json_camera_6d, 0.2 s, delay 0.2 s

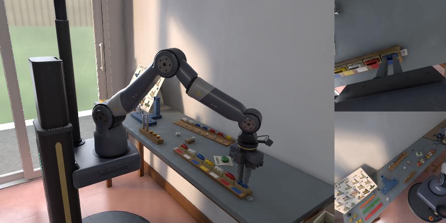R 271 241 910, -2 95 32, 55 28 -79, 16. Base. Camera 570, 2 -95 -32
{"arm": {"position": [0.271, 0.241, 0.910], "rotation": [0.835, -0.164, 0.525, 0.550, 0.277, -0.788], "gripper": 0.016}, "base": [0.000, 0.000, 0.000]}

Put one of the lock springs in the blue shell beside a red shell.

{"arm": {"position": [0.270, 0.235, 0.912], "rotation": [0.835, -0.163, 0.525, 0.549, 0.278, -0.788], "gripper": 0.016}, "base": [0.000, 0.000, 0.000]}
